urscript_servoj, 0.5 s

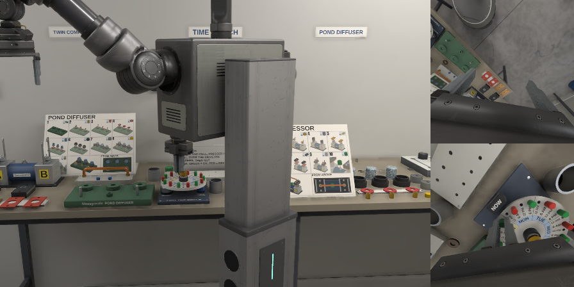R joints 84 16 -113 102 -67 -11 65, 458 -125 84, 0 0 -100, -94 -33 0, 11. L joints -14 136 19 107 -72 41 128, 417 477 481, 0 0 -100, 0 100 0, 110. Torso joints 832. Base. Camera -899 822 587, 74 -63 -23, -64 -77 0
servoj([1.4604, 0.2818, -1.9730, 1.7719, -1.1633, -0.1892, 1.1385]) # right
rq_move(230) # right
servoj([-0.2519, 2.3732, 0.3232, 1.8708, -1.2637, 0.7189, 2.2267]) # left
rq_move(0) # left
set_torso([0.832])
set_base([0.000, 0.000, 0.0000])

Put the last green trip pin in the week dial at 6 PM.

servoj([1.4453, 0.2762, -1.9782, 1.7512, -1.1576, -0.1954, 1.1249]) # right
rq_move(255) # right
servoj([-0.2558, 2.3758, 0.3239, 1.8663, -1.2630, 0.7207, 2.2251]) # left
set_base([0.000, 0.000, -0.0004])
